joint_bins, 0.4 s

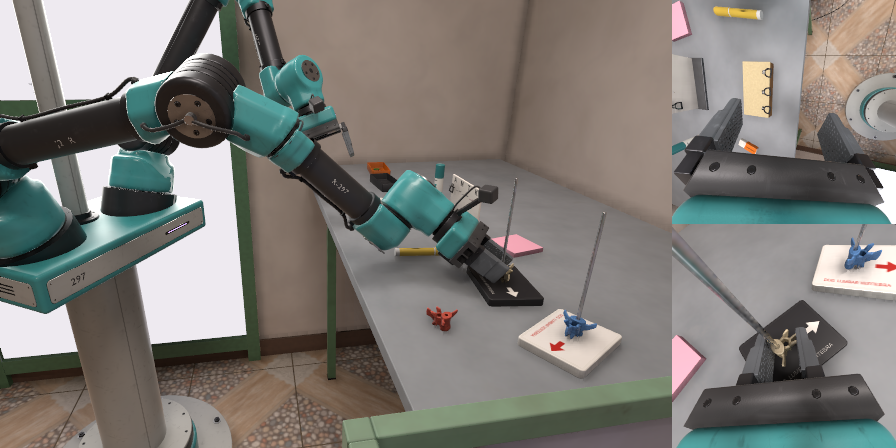R joints -15 74 67 -123 35 -56, 913 41 38, 85 -10 -52, -14 -99 -3, 30. L joints 1 18 138 -116 6 -141, 535 198 160, 44 -21 -87, -86 -39 -34, 94. Camera 888 -676 376, -33 87 -37, 93 36 0

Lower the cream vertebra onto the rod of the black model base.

128 128 128 128 128 128 121 128 128 128 128 128 128 255
